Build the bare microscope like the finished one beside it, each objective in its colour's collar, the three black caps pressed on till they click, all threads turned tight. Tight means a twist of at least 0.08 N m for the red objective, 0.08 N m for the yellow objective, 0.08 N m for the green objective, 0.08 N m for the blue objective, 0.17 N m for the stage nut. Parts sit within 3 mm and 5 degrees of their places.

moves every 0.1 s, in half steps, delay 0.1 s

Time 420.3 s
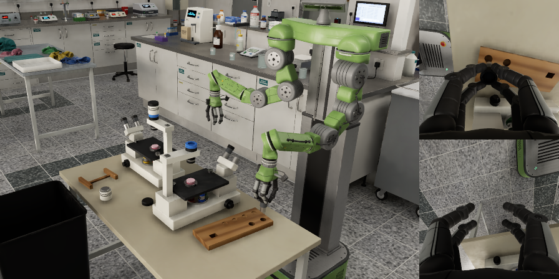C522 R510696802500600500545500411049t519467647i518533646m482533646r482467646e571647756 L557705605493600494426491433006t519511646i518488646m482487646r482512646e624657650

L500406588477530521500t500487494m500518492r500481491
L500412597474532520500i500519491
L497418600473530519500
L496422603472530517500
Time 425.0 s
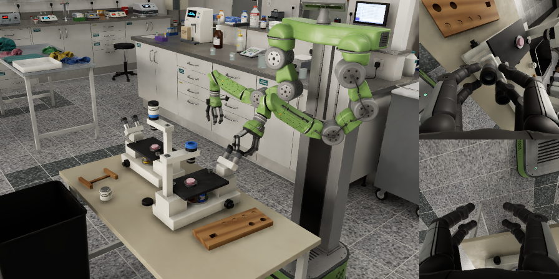C522 R510696803500600500545500410049t519467647i518533646m482533646r482467646e571647756 L537678656449578463416445499029t518523646i518478646m482478646r482522646e639659667

Li500501500
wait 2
R497492469500494500500 L511484506
R488486435500486500500 L525470511504498500500
R482478405500474500500 L543460503513490499500
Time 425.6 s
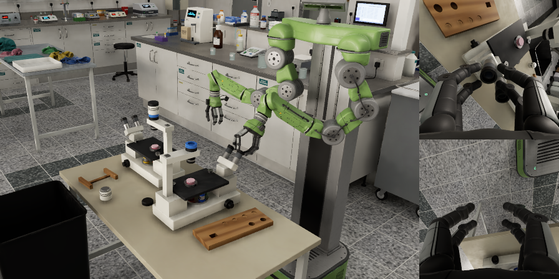C522 R509696799500600500547500412049t519467647i518533646m482533646r482467646e571647756 L538676657449578463416445499027t518521646i518478646m482478646r482522647e639659667

R479476389500464500500 L560462482522478495500
R473476381500460500500e510502474 L575474453532468492500
R470478380498458501500e504500479 L584490429537460490500e515494495
R470478380498458501500 L582510410538454487500
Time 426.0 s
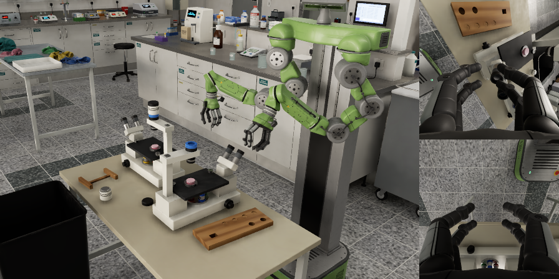C522 R504691776500600501567501426049t519467647i518533646m482533646r482467646e574646749 L551671652458585469417450476027t518521646i518478646m482478646r482522647e643656666

R473478381498458501500e492496482 L574524401537452485500
R476480379497458499500e486500484 L567536395535452484500
R478480378497458499500 L562544393533450481500
R480480377498458501500 L555548394530450480500
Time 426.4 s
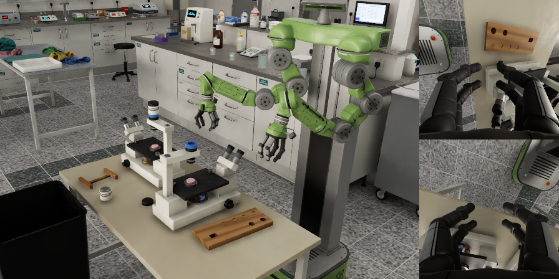C522 R498687751500600501586500449049t519467647i518533646m482533646r482467646e573646746 L566676632475595482427469439027t518521646i518478646m482478646r482522647e645655665

R483482378498458501500 L551548394526450480500
R486482377498458501500 L552546391522450477500
R488482376498458501500 L552544391521452478500
R491484377498458501500 L555544394514466483500
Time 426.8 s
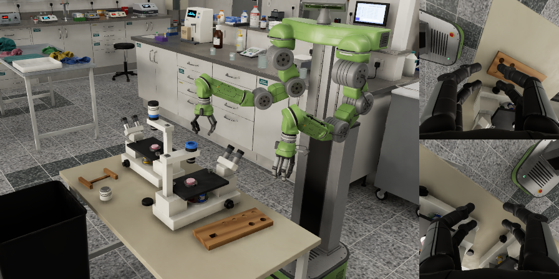C522 R495684726500600501597500477049t519467647i518533646m482533646r482467646e568643741 L577686611494600496451493413027t518521646i518478646m482478646r482522647e638652659

R491484377497458499500 L557542398505482491500
R493484376497458499500 L552538415
R493484378498458501500 L542530437497498499500
R496486379498458501500 L525516467
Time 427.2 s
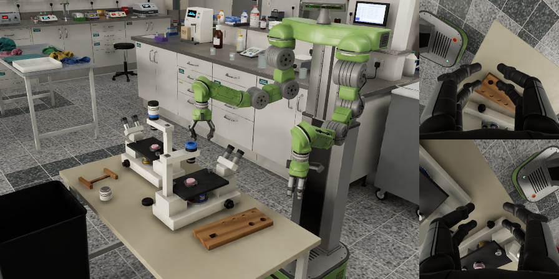C522 R493681700501600501600499507049t519467647i518533646m482533646r482467646e561640733 L587695592500600501462501408027t518521646i518478646m482478646r482522647e634652650

R496488379498462501500
R495488377498474501500e462476436 L500498500
R495490382496488502500e464476435
R495490397
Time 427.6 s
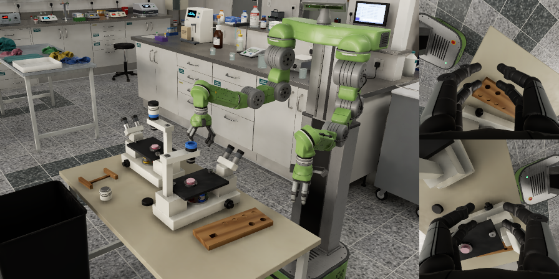C522 R492678675500600501596499530049t519467647i518533646m482533646r482467646e553636720 L589696589500600500462500407027t518521646i518478646m482478646r482522647e634653648

R498494422
R498494457
R501496487
R501498502
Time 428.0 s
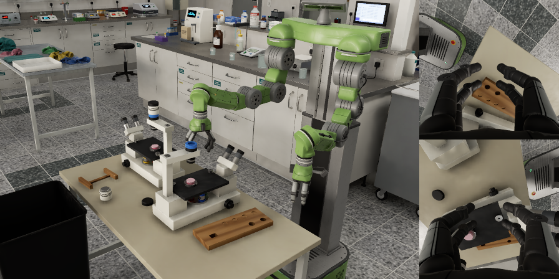C522 R491678661500600500595500530049t519467647i518533646m482533646r482467646e548632710 L589696588500600500462500407027t518521646i518478646m482478646r482522647e634653648

L502498504
R499500503500500500500
hold
R501498502
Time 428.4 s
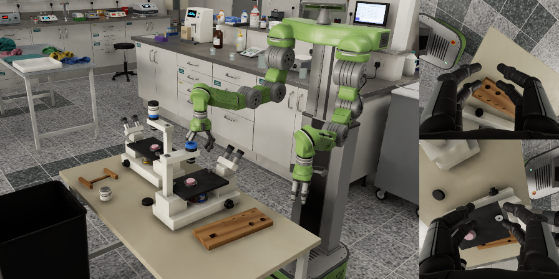C522 R491678661500600500595500530049t519467647i518533646m482533646r482467646e548633710 L589696589500600500462500407027t518521646i518478646m482478646r482522647e634653648

hold
L502498504
hold
hold
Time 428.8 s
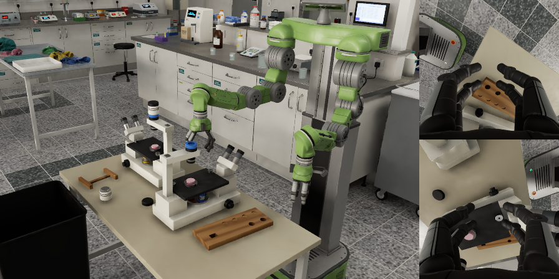C522 R491678661500600500595500530049t519467647i518533646m482533646r482467646e548633710 L589696589500600500462500407027t518521646i518478646m482478646r482522647e634653648

hold
B501500500
B506499500
B514498500
L498500501 B522497500
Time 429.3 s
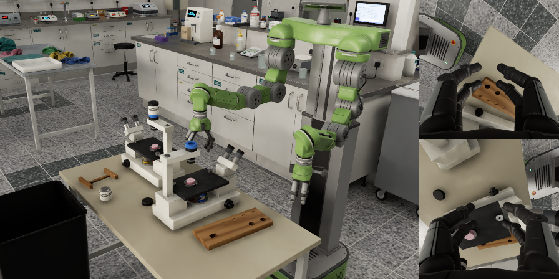C522 R491677661500600500595500530049t519467647i518533646m482533646r482467646e548633710 L588696588500600500462500407027t518521646i518478646m482478646r482522647e634653648

B529496500
B536495500
B542494500
B547493500
